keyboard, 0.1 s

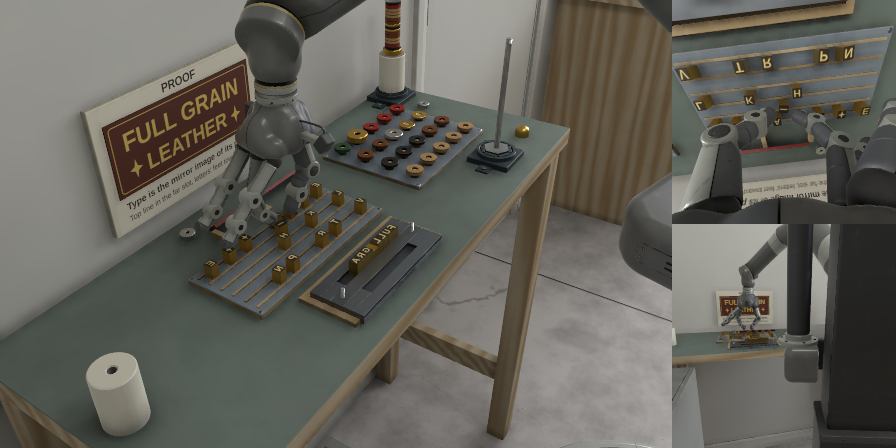R -102 566 868, -4 100 -3, -70 -5 -71, 20, tips 0 -23 176, 30 124 157, 0 20 178, -30 122 160. Base. Camera 631, -2 57 82, 100 3 0

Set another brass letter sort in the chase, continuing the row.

> a1 f7 x1
